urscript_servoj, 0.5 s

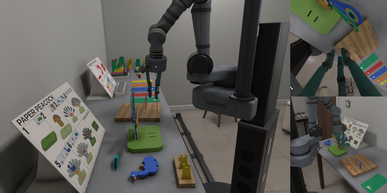R joints -60 29 -5 146 -27 41 85, 342 207 161, 16 -9 -98, 77 64 7, 26. Torso joints 723. Base. Camera -267 940 476, 64 -70 -32, -75 -66 -4
servoj([-1.0535, 0.4984, -0.0944, 2.5467, -0.4653, 0.7137, 1.4768])
rq_move(203)
set_torso([0.723])
set_base([0.000, 0.000, 0.0000])

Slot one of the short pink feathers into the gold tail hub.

servoj([-0.8593, 0.8557, 0.0942, 2.4318, -0.1945, 0.6902, 0.7692])
rq_move(204)
set_torso([0.724])
set_base([0.000, 0.000, 0.0001])
